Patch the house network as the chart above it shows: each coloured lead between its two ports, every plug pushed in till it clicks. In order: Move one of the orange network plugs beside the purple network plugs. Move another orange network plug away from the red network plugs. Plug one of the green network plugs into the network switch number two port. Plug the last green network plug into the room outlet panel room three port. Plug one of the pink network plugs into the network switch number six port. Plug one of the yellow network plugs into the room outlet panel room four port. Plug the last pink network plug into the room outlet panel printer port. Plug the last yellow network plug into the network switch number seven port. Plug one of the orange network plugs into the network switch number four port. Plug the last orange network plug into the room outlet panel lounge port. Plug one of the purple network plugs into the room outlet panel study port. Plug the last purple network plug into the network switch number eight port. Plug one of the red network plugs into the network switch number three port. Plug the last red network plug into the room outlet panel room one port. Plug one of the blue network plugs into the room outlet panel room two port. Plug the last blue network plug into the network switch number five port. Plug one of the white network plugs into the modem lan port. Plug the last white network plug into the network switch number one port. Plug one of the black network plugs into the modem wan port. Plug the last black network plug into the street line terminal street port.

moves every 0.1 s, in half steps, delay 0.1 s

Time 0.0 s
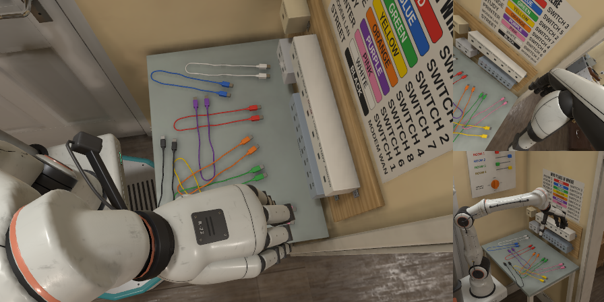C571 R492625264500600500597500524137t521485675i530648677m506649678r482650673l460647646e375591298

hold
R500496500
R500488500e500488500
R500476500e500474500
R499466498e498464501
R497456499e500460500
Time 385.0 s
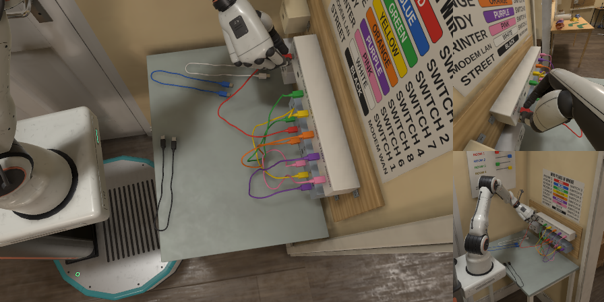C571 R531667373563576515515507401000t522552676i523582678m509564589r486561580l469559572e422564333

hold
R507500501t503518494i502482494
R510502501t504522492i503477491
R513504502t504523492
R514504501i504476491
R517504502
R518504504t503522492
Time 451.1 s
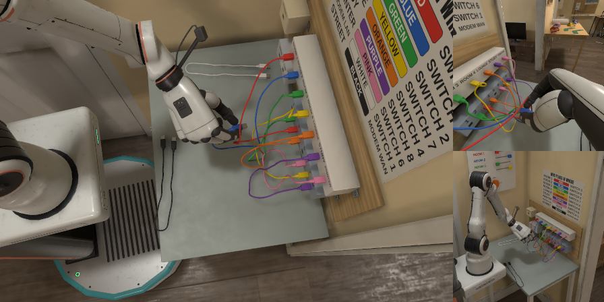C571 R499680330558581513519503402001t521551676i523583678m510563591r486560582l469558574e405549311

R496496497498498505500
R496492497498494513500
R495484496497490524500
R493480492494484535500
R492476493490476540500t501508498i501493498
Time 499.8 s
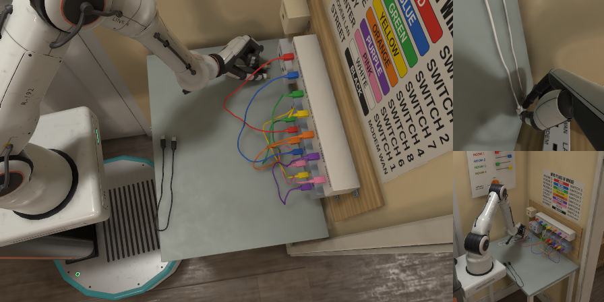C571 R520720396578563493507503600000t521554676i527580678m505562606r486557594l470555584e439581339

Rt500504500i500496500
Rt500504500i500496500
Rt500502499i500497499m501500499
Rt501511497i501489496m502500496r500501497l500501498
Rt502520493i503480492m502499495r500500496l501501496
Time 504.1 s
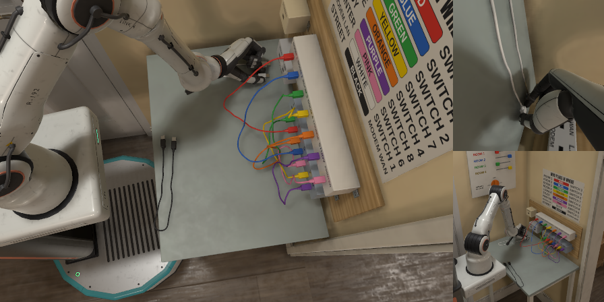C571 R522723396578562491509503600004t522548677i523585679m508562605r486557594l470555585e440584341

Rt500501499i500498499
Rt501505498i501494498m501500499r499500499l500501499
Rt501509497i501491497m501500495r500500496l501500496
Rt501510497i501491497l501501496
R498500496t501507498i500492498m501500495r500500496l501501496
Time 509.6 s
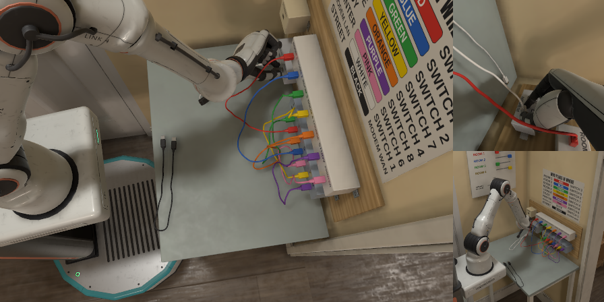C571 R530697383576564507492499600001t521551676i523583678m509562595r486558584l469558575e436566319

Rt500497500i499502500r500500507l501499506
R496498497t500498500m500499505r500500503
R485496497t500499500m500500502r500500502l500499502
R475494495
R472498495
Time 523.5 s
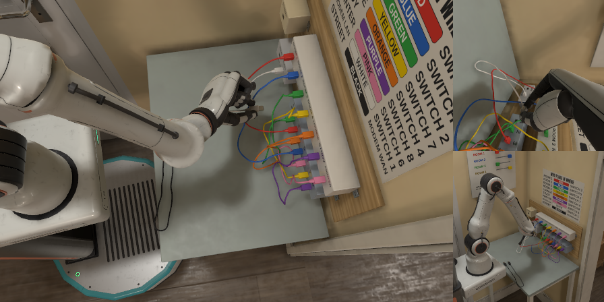C571 R511683343573567513485497599001t522551677i522583679m509563591r486561582l469558574e415550296

R526532531500500496500t500511497i502487496r500500498l500501499
R529530525t500513497i502486496
R536530517501500497500t501514496i502485495m500500499r500501499l501501499
R541530509t502515496i503484495
R540528503t502515495
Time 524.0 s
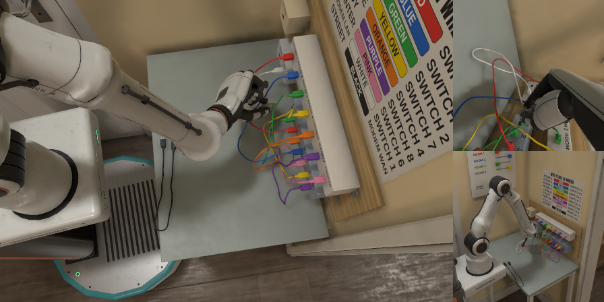C571 R520692350575564513486497599000t521551677i522582679m509564590r486561580l469559573e429557300

R536522499
R528514496
R518506495501500497500
R509502495t501511497i501488496r499500499
Rt500507498i500491497
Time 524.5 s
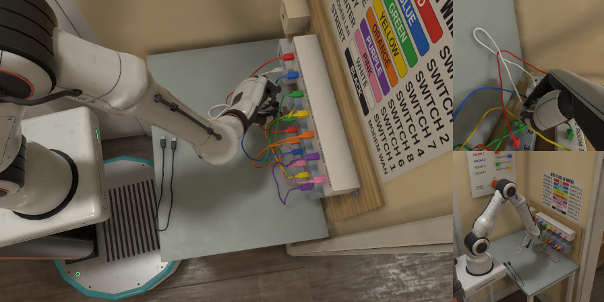C571 R529697350576564513485497599000t521552677i523582679m509564590r486561580l469560572e438563301

Rr499500500l500499501
Rm500500501r500500501
hold
R500498500
R505500502
R508500502502502499500
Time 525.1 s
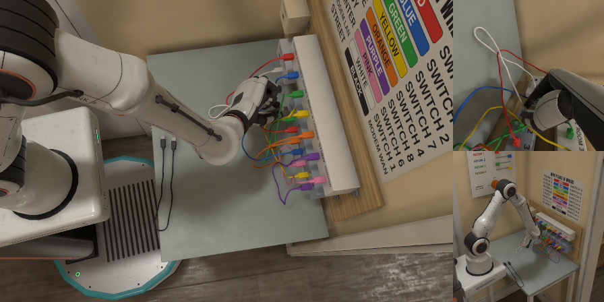C571 R529697350576564513485497599001t521551677i522582679m509563590r486561580l468559573e438563301

R508502502501504497500
R507500501501502497500
R507498501
R509498500
R507498501
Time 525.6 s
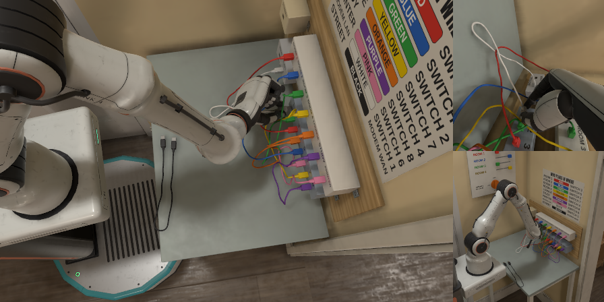C571 R531697350577562512487497599001t521551677i522582679m509563590r486561580l468559573e440565302

R506498499
Rt501509498i502490497
Rt501511497i502488496m500500499r500500499
Rt501512497i502487496l501501499
Rt501514496i502485495
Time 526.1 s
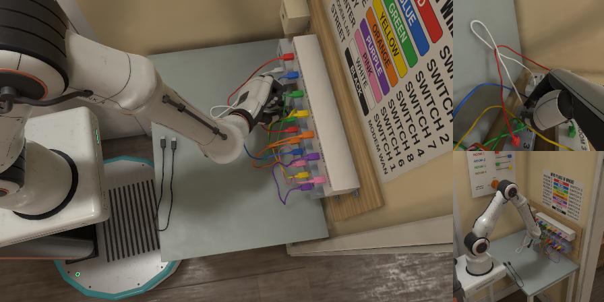C571 R532697351577563512487497599000t522551677i523582679m509564590r486561580l468559573e440565302

R502500499t501518495i503481494
R506502499t501519494i503480493
R508502498
R511500499
hold
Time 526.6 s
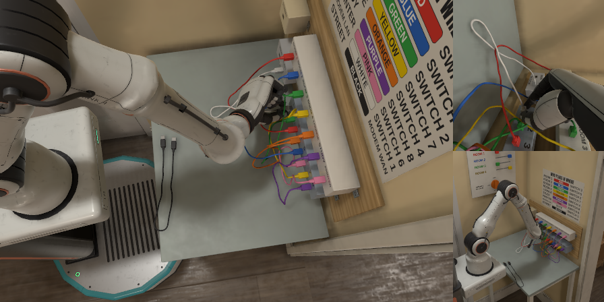C571 R533698351577563512487497599000t522552677i522582679m509563589r486561580l469560572e441565302

hold
hold
R508498498
R510498497
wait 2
R504500498
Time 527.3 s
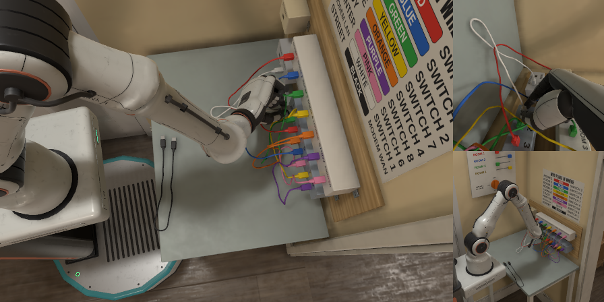C571 R534698351577563512487497599000t522553677i522582679m509563589r486561580l469560572e441566302

R497500499t501518494
R496498500t501513496i503485495m500500503r500499502l501499502
Rt500504498i501495497m500500506r500496505l501498505
R496492500t500497500i500501499m500497511r500497512l502496508
R490488499t500496500i500502499m499499512r500498511l501497509
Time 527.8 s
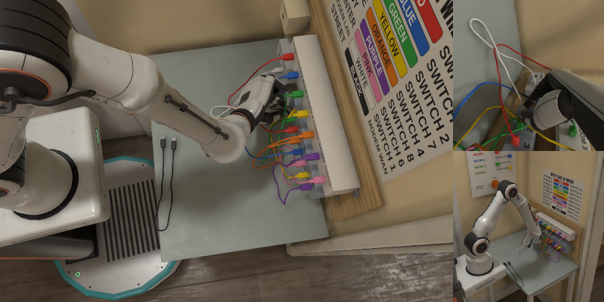C571 R533698351577562512487497599000t522552677i523584678m510563594r486558583l469558576e441565302

R482492496i500501500r500500509
R476500493t500498500m499501505r500500506
R481504494r500500505l500500502
R489504497
R495502498t499500500r500501501
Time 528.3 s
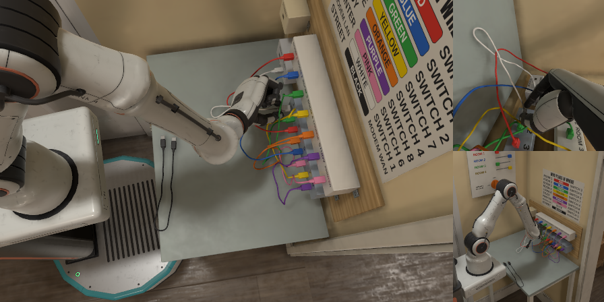C571 R529697350577562512487497599004t522548677i523585678m509562605r486557597l470555584e439564302

hold
Rr500500499
Rr500500497
hold
R499502498501500497500
R499506498t501503500i500497500
Rt500505500i500495500
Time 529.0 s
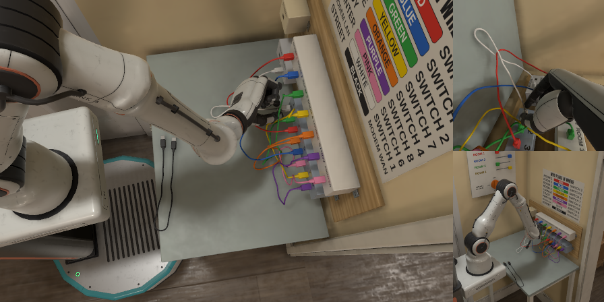C571 R529698350578562513487496599004t521548677i523585678m509562605r486557594l470555585e439564302

Ri500495500
Rt500505500i500494500
Rt500505500i500494500
hold
Rt500506498i501493498r500500499
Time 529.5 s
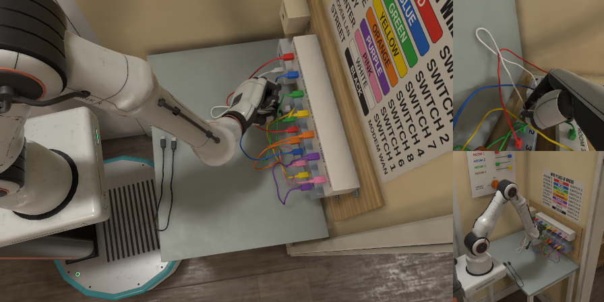C571 R529699350578562513487496599000t521554677i523579679m508562605r486557594l470555585e440565302

Rt502516495i503483494m500500496r500500496l501501497
R500498500t502524491i504476490l501501496
Rt502525491i504475490m501500495r500500496
Rm501500495r500500496l501501496
Rr500500496
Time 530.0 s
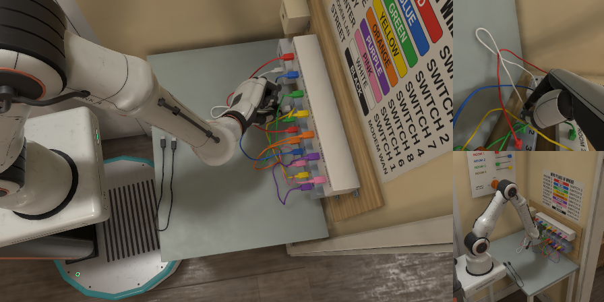C571 R529698350578562513487496599000t521555677i523577679m509562601r486557590l470556581e440565302

Rm500500496r500500496l501501497
Rm500500496r500501496l500501497
hold
Rm500500496r499501496l500501497
Rm500500496r499501496l500501497
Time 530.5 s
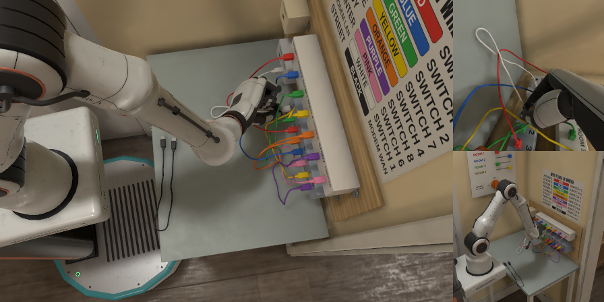C571 R529698350578562513487496599000t521555677i523577679m509562594r486558584l470558576e440565302

R501498497
R504498495m500501497r500502498l500501498
R511498494
R516498496
R520498498m500501500r499502499
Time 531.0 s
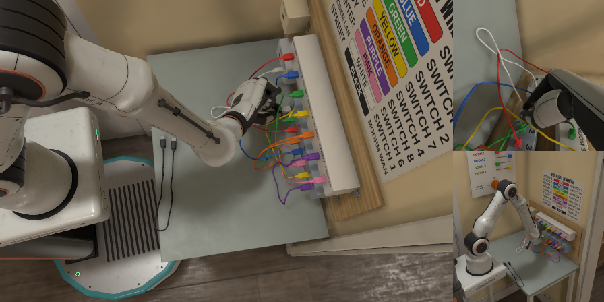C571 R529699350578562513487496599000t521555677i523577679m509563589r486560580l469560573e440565301

R521498500
R522498499
hold
hold
hold
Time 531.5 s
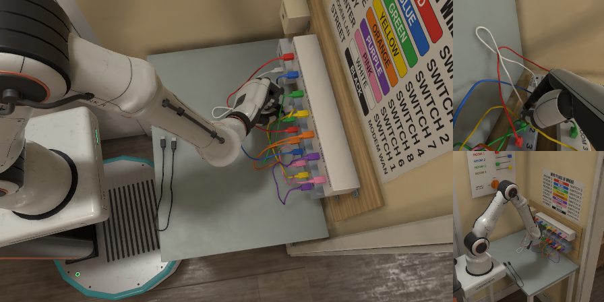C571 R531699350577562513486496599000t522555677i523577679m509564589r485561579l469560572e441565301

R505498497
R496498497t502522492i504478491
R495500498t502515495i503485494m500500503r500499502l501499502
Rt501503498i501498498m500499505r500498505l501498505
Rt500494499i499506499m499498513r501495510l502495509
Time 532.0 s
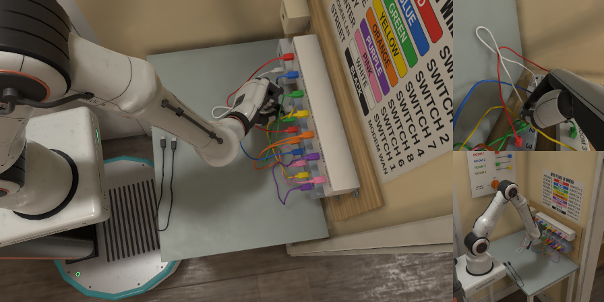C571 R531699350578562513487496599000t522555677i523578679m509564592r485560582l469559574e441565301

Rt500492500i499507500m499499508r500497511l501497509
Rt500492501i499507500
Rt500494501i499504500m500500505r500501504l500500504
Rt500496501i500501500m500500506l500500502
Rt500497500m500500506r500500501
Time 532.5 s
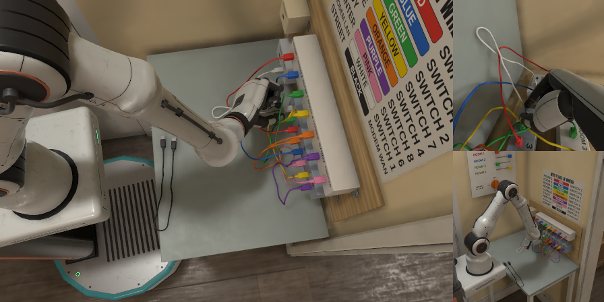C571 R530699350578562513487496599004t521548676i522585678m509562603r486557593l470555584e441565301

R495492498i500499500m500500505
R487484498
R474472494m500499500
R459462492m500500497
R443456488t499500500
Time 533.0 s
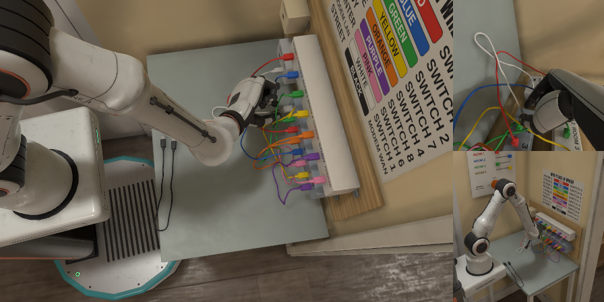C571 R526695349578562513487496599006t522546676i522584678m509562608r486557594l469555585e437562301

R434454483t500501500m500500498
R429456477t500502500
R429462475
R442472477t500502500
R462482484
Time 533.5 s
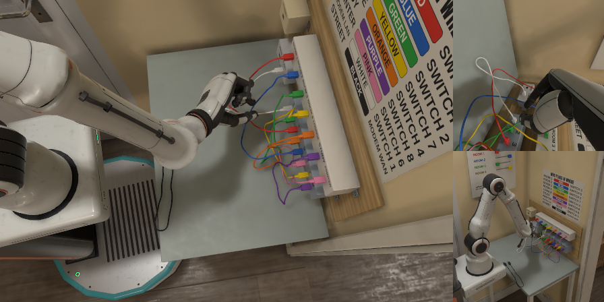C571 R508684344578561513487496599004t521548676i523584678m509562606r486557594l469555585e419552297

R482492492
hold
hold
hold
R486504496499490498500t500497500i499503500
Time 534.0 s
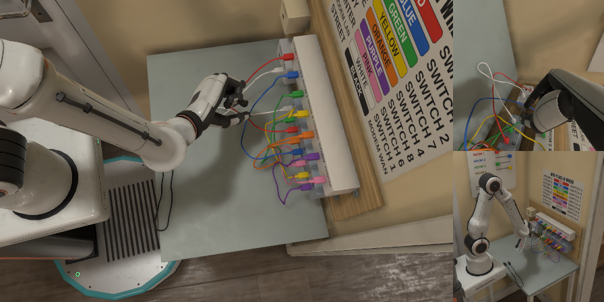C571 R505682343578562513487496599003t522549676i523584678m509562606r486557594l469555585e413550296

R470512491497478499500
R447528486496460500500
R429542479495444498500i500502500
R419552469496434502500
R417556461498430505500
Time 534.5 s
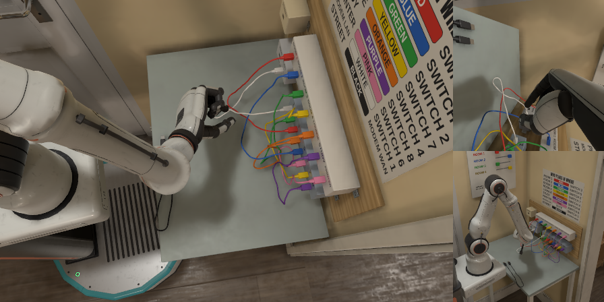C571 R489691340568561541448501585007t521546676i522586678m509562606r486557594l469555585e423553290

R413556454498426505500
R415550453499428503500
R412546452497428499500
R417544452495428498500
R423548455496430500500
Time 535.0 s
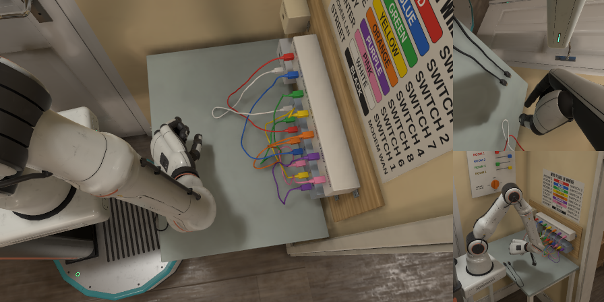C571 R466703330533561572408502540008t521546676i522587678m509562606r486557594l469555585e437563282

R436554462497440499500
R456558483497460499500
R477554503496478500500
R490540510
R496522509
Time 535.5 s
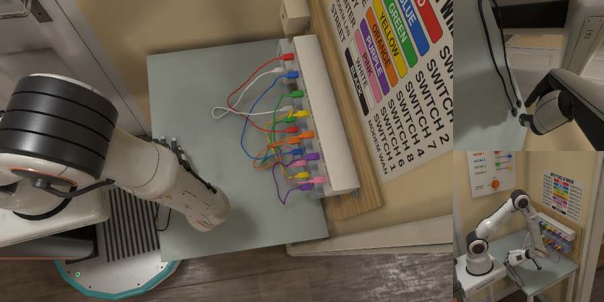C571 R452718325503561579400503501008t521546676i522587678m509562606r486557594l469555585e450575282

R497508504
R498502501498500501500
hold
hold
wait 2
R498498501
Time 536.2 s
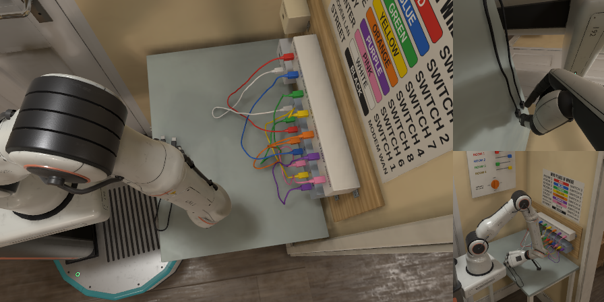C571 R452720326502562578400502501008t521546676i522587678m509562606r486557594l469555585e452577283

hold
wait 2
R502510499
R504518498
R502520499
R500514500
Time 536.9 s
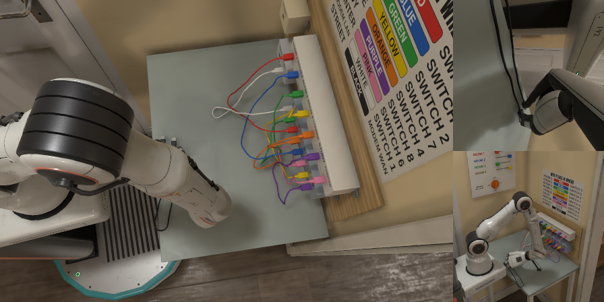C571 R453722326502562578400502501008t521546676i522587678m509562606r486557594l469555585e454579283

R499508507
R499502512
R499500514
R499498514
R499498514
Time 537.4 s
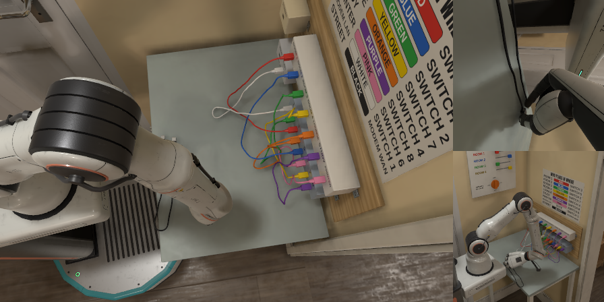C571 R453724329502562578400502501008t521546676i522587678m509562606r486557594l469555585e455581285

R498498513
R498500508
R499502503
hold
hold
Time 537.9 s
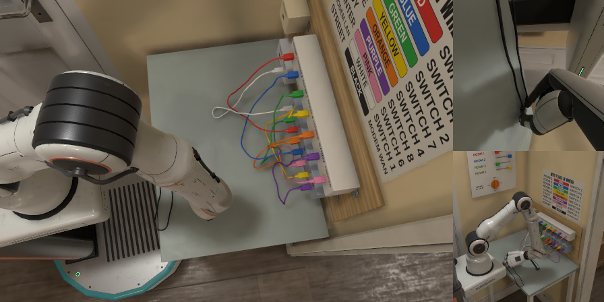C571 R453724331502562578400502501008t521546676i522587678m509562606r486557594l469555585e456581287

hold
R497502499
hold
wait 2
R500502500
hold
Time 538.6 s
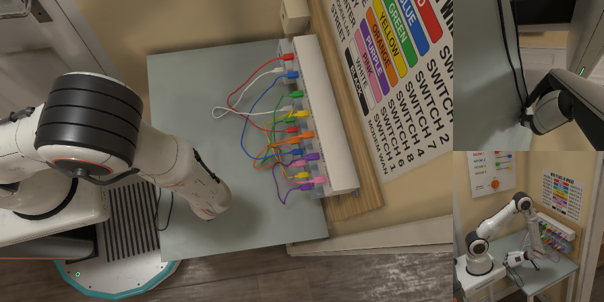C571 R453725331502562578400502501008t521546676i522587678m509562606r486557594l469555585e456581286

hold
Rt500502500i500499500
Rt500505500i500497500
hold
Rt500504500i501496500
R500502500t500504500i501495500
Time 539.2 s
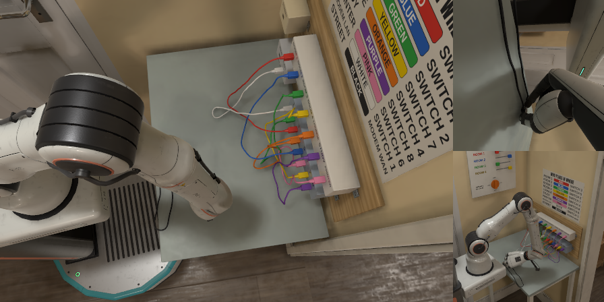C571 R453725331502562578400502501003t522550676i522586678m509562606r486557594l469555585e456581286

Rt500504500
R500502500499500498500t500501499i500497499
Rt500504498i501494498m500500497r500500498l501501498
Rt501507497i502491497m500499495r500500496l501501496
R501504502r500500496
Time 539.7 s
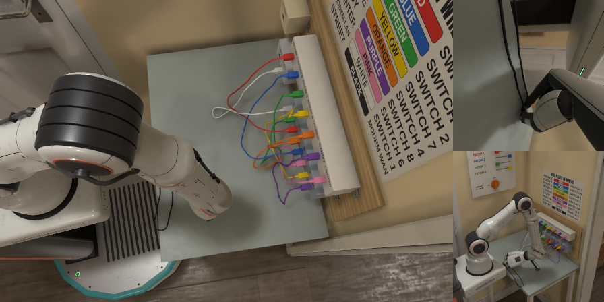C571 R452725331502562578400502501001t521551676i522585678m509562605r486557593l470555584e456581286

Rt501507498i502491497m500500495r500500496l501501496
Rm500500495r500500496l501501496
Rr500501496
Rm500500496r500501496l500501497
Rm500500496r500501496l500501497
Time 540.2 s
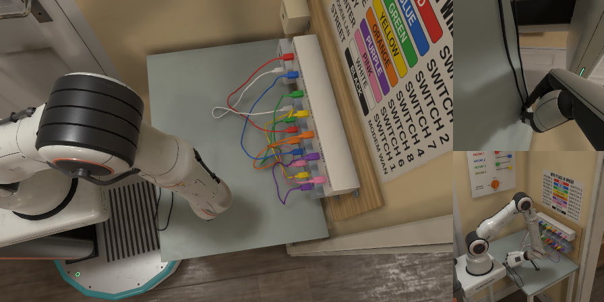C571 R452725331502562579400502500000t522552676i522584678m509562598r486557586l470557578e456581287

Rt501508498i502489497m500500496r500501496l500501497
R503498501t501511497i502487496m500500496r500501496l500501497
R505492502i502486496m500501496
R506478506500502500500r499502498l500501498
R507466517500504500500t501508498i501491497m500501497
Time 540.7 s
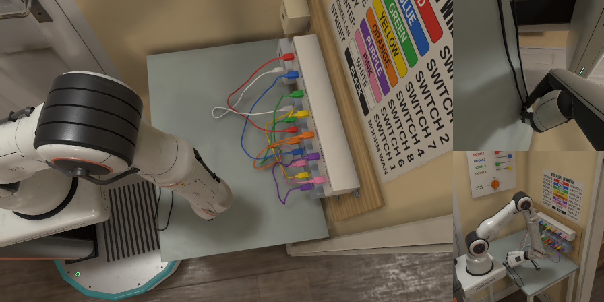C571 R453724331502562578400502501000t521552676i522583678m509562592r486559581l469559573e456581287

R510464540499512503500t501505499i501495499r499502499
R512468564501520506500t501506498i501494498m500501499
R516476580503526505500t501508498i501493498
R519482585503528505500t501510497i501490497
R523484588505534504500t501511497i501489497
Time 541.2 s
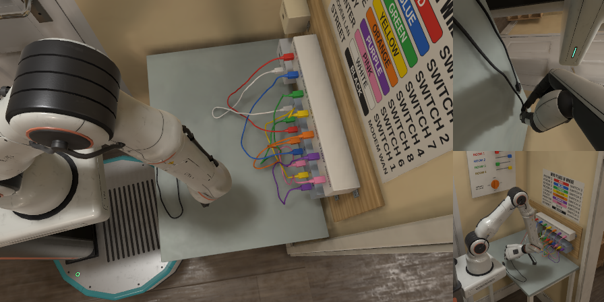C571 R457716344511563577401499514001t522552676i522583678m509564589r485560580l469560572e451574293

R526484586505536504500t501512496i502488496
R530486581505538502500
R535488581504542500500i502487495
R538486579504544498500
R541484576504544498500
